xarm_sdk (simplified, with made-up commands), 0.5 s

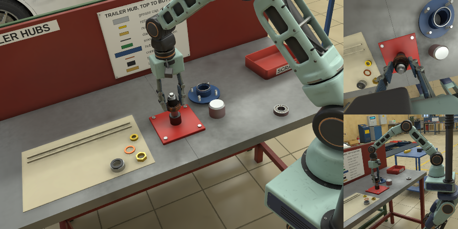R 561 102 955, 0 0 -100, -25 -97 0, 51. Base. Camera -215 567 1619, 68 -39 -62, -59 -80 -13
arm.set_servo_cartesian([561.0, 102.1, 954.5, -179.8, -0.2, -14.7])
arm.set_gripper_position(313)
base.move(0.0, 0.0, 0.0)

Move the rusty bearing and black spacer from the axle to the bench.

arm.set_servo_cartesian([559.9, 102.6, 1027.9, -179.7, -0.3, -14.7])
arm.set_gripper_position(256)
